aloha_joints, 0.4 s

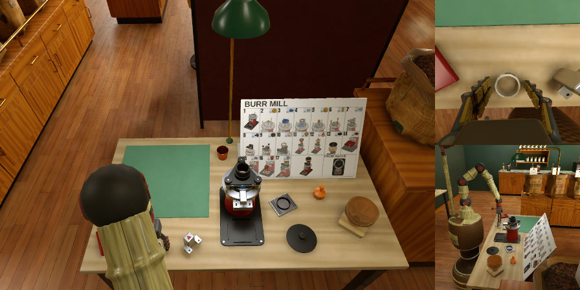R joints 35 -1 46 113 1 23 20, 340 -217 23, -1 1 -100, -83 -56 0, 79. Torso joints 144. Base. Camera -104 21 1084, 36 -56 -75, -85 -53 -1
[0.616, -0.021, 0.807, 1.966, 0.010, 0.396, 0.356, 0.60, 0.144, 0.000, 0.000, 0.000]

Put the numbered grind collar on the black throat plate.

[0.617, -0.022, 0.806, 1.966, 0.010, 0.396, 0.354, 0.36, 0.144, 0.000, 0.000, 0.000]
